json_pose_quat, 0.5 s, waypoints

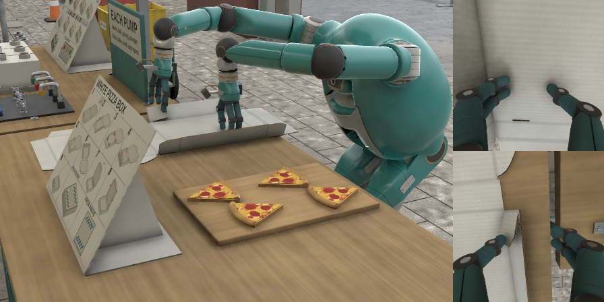R 698 -185 46, 12 0 -99, -4 -100 -1, 74, tips 0 -46 146, 12 46 147, -12 45 147. L 572 56 19, 1 1 -100, -3 -100 -1, 59, tips 0 39 145, 12 -38 146, -12 -38 146. Base. Camera 1320 1635 647, -40 -84 -37, -90 43 0
{"right": {"position": [0.698, -0.185, 0.046], "rotation": [0.002, -0.998, 0.023, -0.062], "gripper": 0.074, "thumb": [0.000, -0.046, 0.146], "index": [0.012, 0.046, 0.147], "middle": [-0.012, 0.045, 0.147]}, "left": {"position": [0.572, 0.056, 0.019], "rotation": [0.003, -1.000, 0.017, -0.006], "gripper": 0.059, "thumb": [0.000, 0.039, 0.145], "index": [0.012, -0.038, 0.146], "middle": [-0.012, -0.038, 0.146]}, "base": [0.000, 0.000, 0.000]}

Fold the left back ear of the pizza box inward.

{"right": {"position": [0.693, -0.164, 0.087], "rotation": [0.002, -0.998, 0.022, -0.059], "gripper": 0.126, "thumb": [0.000, -0.075, 0.146], "index": [0.012, 0.074, 0.146], "middle": [-0.012, 0.074, 0.146]}, "left": {"position": [0.573, 0.057, 0.039], "rotation": [-0.001, -1.000, 0.017, -0.005], "gripper": 0.064, "thumb": [0.000, 0.041, 0.146], "index": [0.012, -0.038, 0.147], "middle": [-0.012, -0.041, 0.148]}}
